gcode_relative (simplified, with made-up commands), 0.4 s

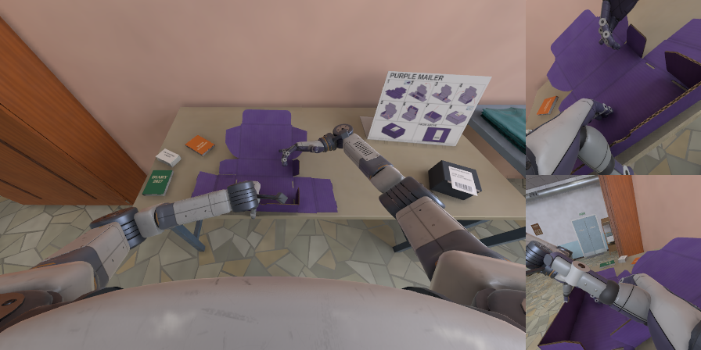R 537 -116 876, -67 49 -55, 46 86 21, 49, tips 123 19 41, 21 83 125, 4 82 126, -13 77 122, -39 125 83. L 423 31 803, -9 1 -100, -99 6 9, 96, tips 15 8 122, 21 -104 125, 4 -106 126, -12 -106 121, -28 -103 103. Base. Head 0 54. Camera 121 0 1403, 58 0 -81, 0 -100 0

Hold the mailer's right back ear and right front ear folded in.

T1 G91 G1 X-29.5 Y1.6 Z-23.4 A0.2 B-2.5 C-0.3 S49.1
T2 G91 G1 X0.0 Y0.0 Z0.0 A0.0 B0.0 C0.0 S95.6
